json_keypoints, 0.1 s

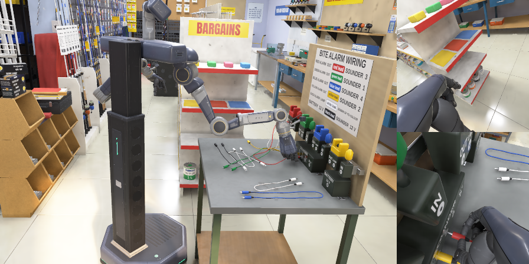R 407 -675 18, 55 -6 -83, -68 -61 -41, 1, tips 19 35 106, 20 56 108, 7 46 63, -10 43 55, -22 42 50. L 375 287 181, 4 -26 -97, -98 -17 0, 72, tips 15 12 123, 15 -106 124, 6 -44 74, -10 -40 66, -21 -39 59. Base. Camera -1055 -1277 661, 72 61 -33, 66 -75 5
{"right": {"points": [341.0, -667.7, 117.5, 414.2, -668.9, 21.9, 400.2, -681.4, 13.5], "thumb": [18.6, 35.5, 106.2], "index": [19.9, 56.4, 108.1], "middle": [6.7, 45.6, 62.6], "ring": [-10.0, 43.0, 55.4], "little": [-22.2, 41.8, 50.4]}, "left": {"points": [369.6, 317.8, 297.3, 329.8, 279.1, 181.4, 420.3, 295.0, 181.4], "thumb": [15.1, 12.3, 123.0], "index": [15.5, -105.5, 123.8], "middle": [6.1, -43.8, 74.2], "ring": [-10.0, -40.0, 66.3], "little": [-21.0, -38.5, 59.3]}, "base": [0.0, 0.0, 0.000]}

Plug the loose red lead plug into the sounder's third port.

{"right": {"points": [347.6, -673.5, 119.6, 420.5, -675.8, 23.8, 406.7, -687.8, 15.7], "thumb": [19.9, 44.7, 101.1], "index": [20.6, 48.1, 103.0], "middle": [6.8, 45.6, 62.7], "ring": [-10.3, 43.4, 55.9], "little": [-21.9, 41.8, 50.4]}, "left": {"points": [369.8, 317.9, 297.2, 329.9, 279.2, 181.4, 420.4, 295.2, 181.3], "thumb": [15.1, 12.0, 123.1], "index": [15.7, -105.7, 124.2], "middle": [6.1, -43.8, 74.1], "ring": [-10.0, -40.1, 66.0], "little": [-21.5, -38.4, 59.8]}}
